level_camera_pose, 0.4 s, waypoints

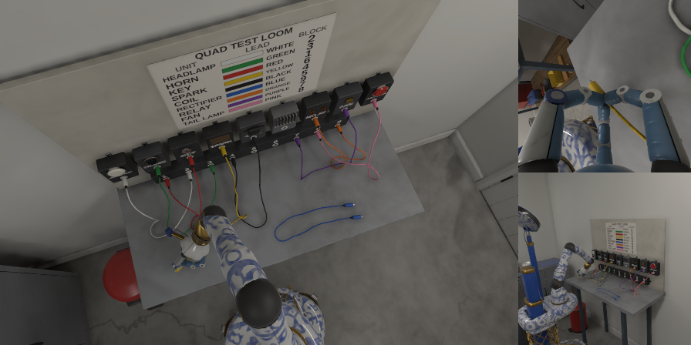R -247 1178 85, -46 77 -44, 56 64 53, 2, tips 0 -9 130, 8 3 132, -9 4 131. Base. Camera 1225, 0 95 32, 100 0 0
R438794271454577456556564553002t500500500i500500500m500500500 B500500500

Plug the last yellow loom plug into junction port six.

R438794271454577455556564553000t500504498i490496493m510496493
